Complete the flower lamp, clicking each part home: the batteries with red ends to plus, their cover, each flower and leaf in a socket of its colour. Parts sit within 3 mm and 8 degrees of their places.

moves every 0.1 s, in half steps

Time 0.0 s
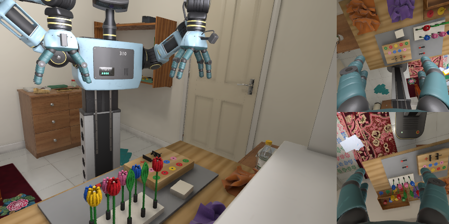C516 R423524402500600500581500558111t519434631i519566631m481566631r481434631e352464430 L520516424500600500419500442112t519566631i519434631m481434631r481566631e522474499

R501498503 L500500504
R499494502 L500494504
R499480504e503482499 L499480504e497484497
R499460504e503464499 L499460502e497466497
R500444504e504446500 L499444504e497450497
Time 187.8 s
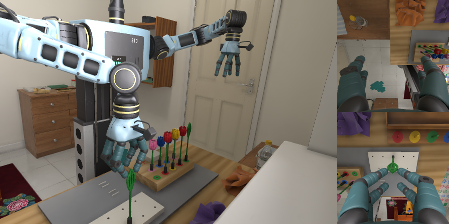C516 R478570363500600500436500423018t519483631i519517631m481517631r481483630e403494365 L566516479500600500435500424112t519566631i519434631m481434631r481566631e544473551

Rt500502499i500496499m500496499r500504499
Rt500504499i500492498m500492498r500507498
Rm500493498
Rt500504499m500495498
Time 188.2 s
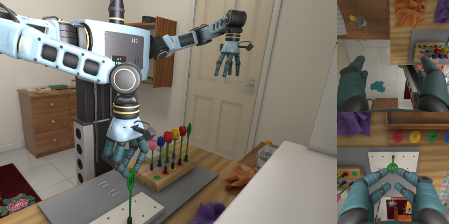C516 R478570363500600500436500423015t519484630i519515630m481511629r481489629e403494365 L566516479500600500435500424112t519566631i519434631m481434631r481566631e544473551

Rt500505499m500497499r500503499
hold
Ri500494498
Rt500505499i500493498m500499500r500501500
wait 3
R497486500
R497470500
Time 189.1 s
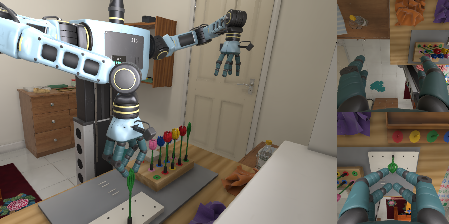C516 R478570363500600500436500423013t519485631i519515631m481508628r481491628e403494365 L566517479500600500435500424112t519566631i519434631m481434631r481566631e544473551

R499448504i500492498m500499500r500501500
R500436510
R507442529
R513460551
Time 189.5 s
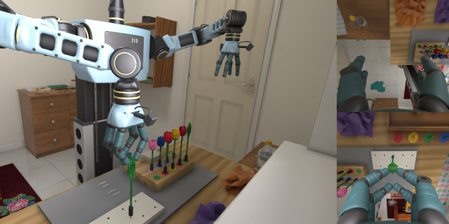C516 R478561365501600500436500423012t519485631i519514631m481507628r481492628e402491365 L566516479500600500435500424112t519566631i519434631m481434631r481566631e544473551

R525478583e533486499
R533490606t500506498i500492497m500499500r500501500e552484500
R539496622
R539500630
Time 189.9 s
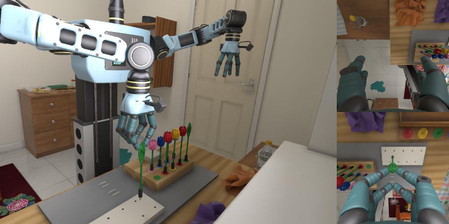C516 R483558380500600500436500423012t519486631i519514631m481507628r481492628e409489365 L566517479500600500435500424112t519566631i519434631m481434631r481566631e544473551

R539500632
R537500631
R534500619
R528498603
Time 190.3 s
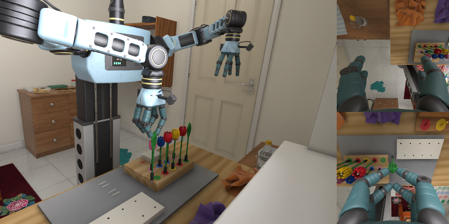C516 R489558401500600499436500423012t519486631i519514631m481507629r481492629e423488366 L566517479500600500435500424112t519566631i519434631m481434631r481566631e544474551

R519498577
R512500552
R507508529
R501516513
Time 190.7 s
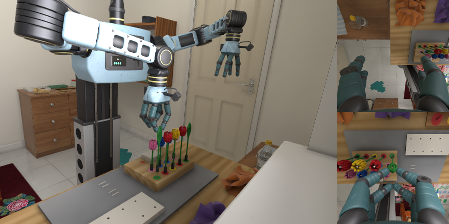C516 R493559411500600500436500423012t519486631i519514631m481507629r481492629e431489368 L566517479500600500435500424112t519566631i519434631m481434631r481566631e544474551

hold
R497508500
hold
hold
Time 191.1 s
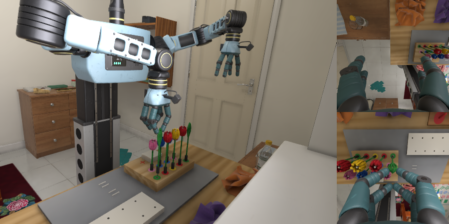C516 R493561412500600500436500423012t519486631i519514631m481507629r481492629e431490369 L566517479500600500435500424112t519566631i519434631m481434631r481566631e544474551

hold
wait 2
R497500498
hold
hold
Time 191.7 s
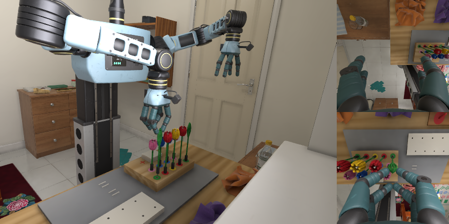C516 R493561412500600500436500423012t519486631i519514631m481507629r481492629e431490368 L566517479500600500435500424112t519566631i519434631m481434631r481566631e544474551

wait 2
R496500499
R496502499
hold
R497504500
hold
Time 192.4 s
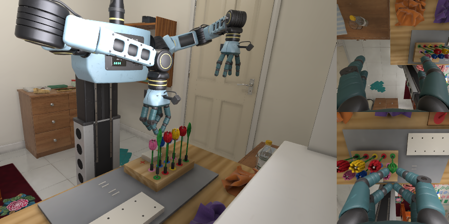C516 R492561412500600500436500423012t519486631i519514631m481507629r481492629e431490368 L566517479500600500435500424112t519566631i519434631m481434631r481566631e544474551

R496502499
R496502499
R496504499
R497508500
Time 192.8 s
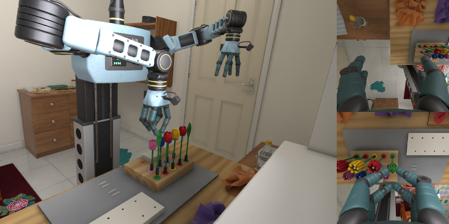C516 R492562411500600500436500423012t519486631i519514631m481507629r481492629e431490368 L566517479500600500435500424112t519566631i519434631m481434631r481566631e544474551

R497510500
R497512500
hold
hold
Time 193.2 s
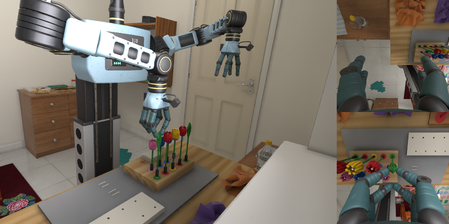C516 R492564411500600500436500423012t519486631i519514631m481507629r481492629e431491368 L566517479500600500435500424112t519566631i519434631m481434631r481566631e544474551

hold
hold
R499506502t500504499i500491497
R499510502t500503499i500493498
R499510502t500501500i500498499
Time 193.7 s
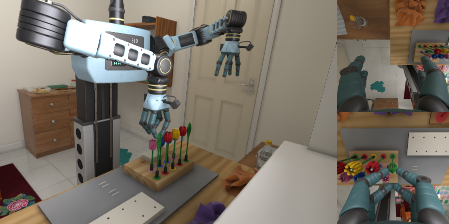C516 R492565412500600500436500423012t519485631i519514631m481507629r481492629e431491368 L566517479500600500435500424112t519566631i519434631m481434631r481566631e544474551

Rt500499500i500501500m500501500r500499500
Rt500497500i500504500m500504500r500496500
Rt500495500i500505500m500505500r500495500
hold
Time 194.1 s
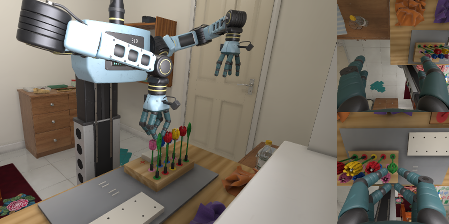C516 R492565412500600500436500423020t519481631i519518631m481511629r481489629e432492369 L566517479500600500435500424112t519566631i519434631m481434631r481566631e544474551

Rt500498500m500505501r500496501
Rm500506502r500495502
R497498500m500506502r500494502
R497488500m500505502
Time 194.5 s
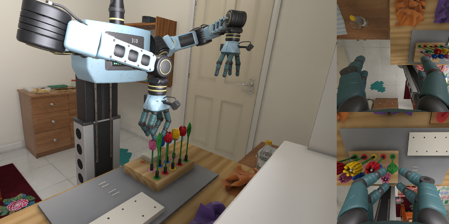C516 R492565412500600500436500423023t519480631i519520631m481517630r481483630e432492369 L566517479500600500435500424112t519566631i519434631m481434631r481566631e544474551

R497476500t500505500i500495500m500497501r500503501
R497464500m500496501r500503501
R497458500t500505500i500495500m500495500r500504500e497476500
R497468500t500505500i500495500m500495500r500505500
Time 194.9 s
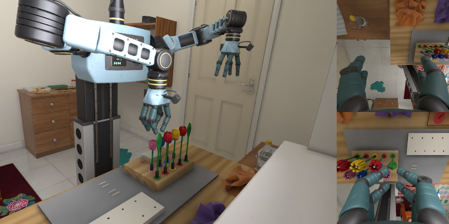C516 R492560412501600500436500423013t519486631i519515631m481513631r481486631e431490368 L566516479500600500435500424112t519566631i519434631m481434631r481566631e544473551

Rt500505500i500495500m500495500r500505500
Rt500505500i500495500m500495500r500505500
Rt500505500i500495500m500495500r500505500
Rt500505500i500495500m500495500r500505500
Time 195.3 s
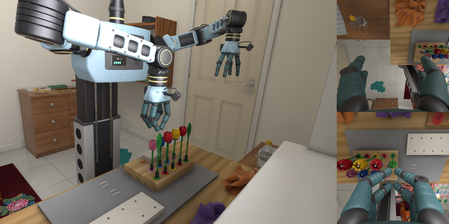C516 R493558412500600500436500423001t519492631i519509631m481508631r481492631e431488368 L566517479500600500435500424112t519566631i519434631m481434631r481566631e544473551

R497502500t500505500i500495500m500496500r500505500
R497504500t500503499i500495498m500495498r500505498
R497508500t500514493i500479488m500478488r500522488
R497514500t500518489i500472482m500471481r500528482
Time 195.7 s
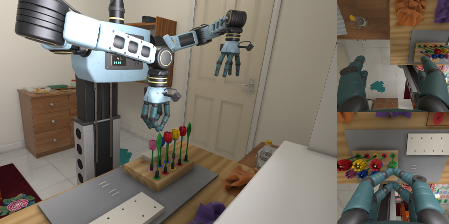C516 R493559412500600500436500423000t519495630i519506630m481505631r481495631e431488369 L566517479500600500435500424112t519566631i519434631m481434631r481566631e544473551

R497520500t500512494i500482491m500481490r500519490
R497528500t500504498i500492497m500491496r500508496
R496530499t500501500i500497499m500496498r500504498
R496530499t500505498i500488494m500488494r500512494
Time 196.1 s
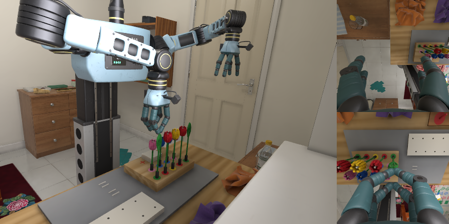C516 R493561412502600499436501423000t519497629i519508631m481506631r481494631e431489369 L565516479500600500435500424112t519566631i519434631m481434631r481566631e544473551

R495528497t500502500i500491496m500491496r500508496
R496526495502500504500
Rr500509496
Rt500502501i500489497
hold
R493518495
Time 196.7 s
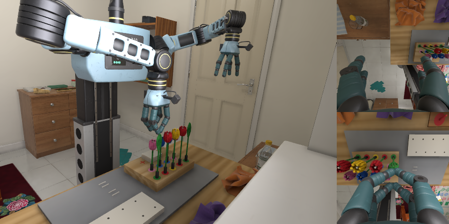C516 R493561412502600499436501423000t518498628i519509631m481506631r481494631e431490369 L565517480500600500435500424112t519566631i519434631m481434631r481566631e544473551

R495508497i500489496
R491490491t500498501i500493497m500495497r500505497
R487470484t500483504i500510501m500512501r500489501
R476460468t500471503i500528501m500531501r500470501
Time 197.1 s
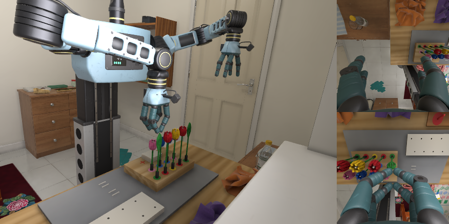C516 R492559410501600500436500423007t518488632i519511631m481510631r481489631e430489368 L566517479500600500435500424112t519566631i519434631m481434631r481566631e544473551

R461460448t500465500i500535500m500536500r500465500
R444472427
R433482407
R427488395
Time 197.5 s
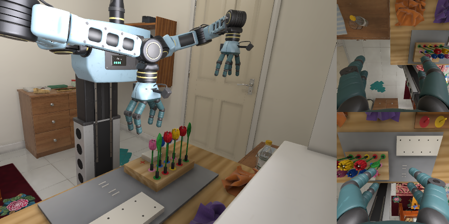C516 R484554398501600500436501423068t518458631i519542631m481542631r481459631e417488365 L566516479500600500435500424112t519566631i519434631m481434631r481566631e544473551

R425490391
R426490397e397504504
R434490410e414502508
R447492429
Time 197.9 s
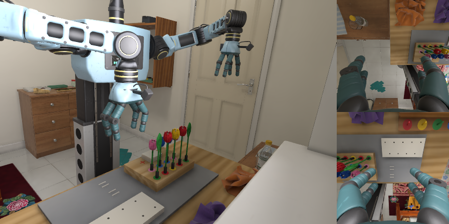C516 R472553382501600501436501423069t518457631i519543631m481543631r481457631e399488365 L566516479500600500435500424112t519566631i519434631m481434631r481566631e544473551

R462494449
R476496468
R489496485499500502500
R495498494
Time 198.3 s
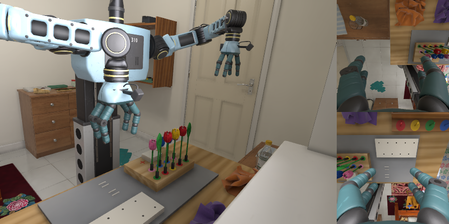C516 R469552376500600500436500423070t518457631i519543631m481543631r481457631e393489366 L566516479500600500435500424112t519566631i519434631m481434631r481566631e544473551

hold
hold
hold
hold
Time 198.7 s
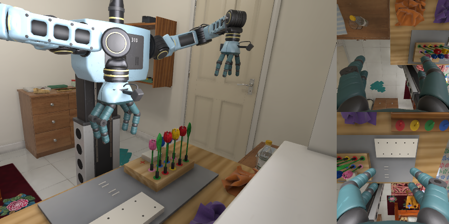C516 R469552376500600500436500423070t518457631i519543631m481543631r481457631e393489366 L566516479500600500435500424112t519566631i519434631m481434631r481566631e544473551

hold
hold
hold
hold
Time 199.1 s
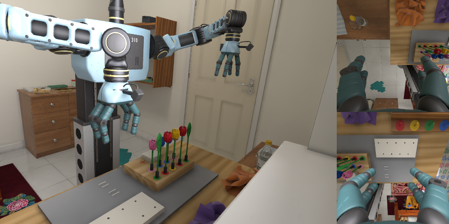C516 R469552376500600500436500423070t518457631i519543631m481543631r481457631e393489366 L566516479500600500435500424112t519566631i519434631m481434631r481566631e544473551

done
